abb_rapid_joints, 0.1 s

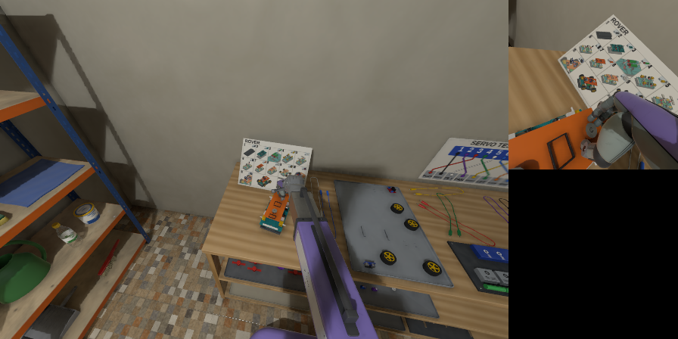R joints -11 82 118 5 -46 -10, 734 156 910, 0 -2 -100, 95 31 -1, 32, tips 15 24 122, 23 71 123, 6 71 123, -9 31 76, -18 32 69. Torso joints 691. Base. Camera 40 186 1680, 75 13 -65, 17 -99 0
MoveAbsJ [-10.7,82.5,117.6,5.3,-46.1,-10.1], vmax, fine, tool0;
g_MoveTo 32.2;
Set_thumb [14.6,24.1,121.6];
Set_index [23.2,71.4,122.7];
Set_middle [5.8,71.2,122.7];
Set_ring [-8.7,31.3,76.5];
Set_little [-18.4,32.0,69.0];
Set_torso [690.9];
Set_base [0.0,0.0,0.0];

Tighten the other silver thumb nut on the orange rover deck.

MoveAbsJ [-6.0,82.8,145.5,27.5,-55.9,-50.1], vmax, fine, tool0;
g_MoveTo 32.8;
Set_thumb [14.8,23.4,121.6];
Set_index [23.3,71.7,122.6];
Set_middle [5.8,71.3,122.6];
Set_ring [-8.6,31.2,78.1];
Set_little [-18.0,32.7,70.2];
Set_base [-0.2,0.2,0.0];
